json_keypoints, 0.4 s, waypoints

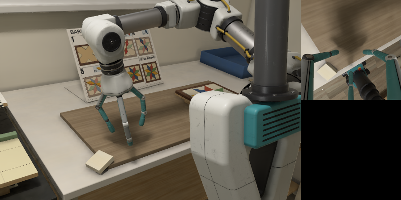R 442 40 859, 1 -26 -96, -80 -57 15, 86, tips 0 -49 199, 43 25 200, -43 25 200. Base. Camera -221 446 1316, 74 -53 -41, -56 -83 7
{"arm": {"points": [440.7, 71.3, 974.4, 484.4, 70.1, 850.7, 399.1, 9.2, 866.6], "thumb": [0.0, -49.1, 199.4], "index": [42.6, 24.7, 199.8], "middle": [-43.2, 24.9, 199.7]}, "base": [0.0, 0.0, 0.000]}

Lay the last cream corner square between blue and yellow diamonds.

{"arm": {"points": [422.4, 175.7, 954.9, 473.0, 157.8, 835.1, 374.4, 119.4, 846.5], "thumb": [0.0, -49.3, 199.5], "index": [42.7, 24.8, 199.8], "middle": [-42.9, 24.8, 199.7]}, "base": [0.0, 0.1, 0.000]}
